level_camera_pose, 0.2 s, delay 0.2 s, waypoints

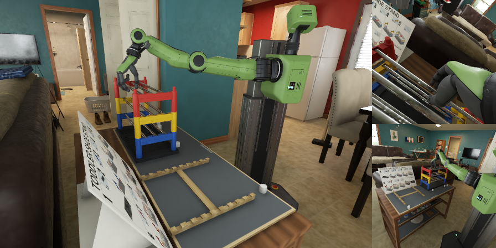R -246 154 899, 23 97 8, -81 23 -54, 26, tips 15 26 124, 24 68 126, 6 67 125, -10 40 66. Base. Camera 441, 1 34 94, 100 -3 0
R439538475523597508419523446026t500500500i500500500m500500500r500500500 B500500500

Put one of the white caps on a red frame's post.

R440527469522597508419523446026t500499500
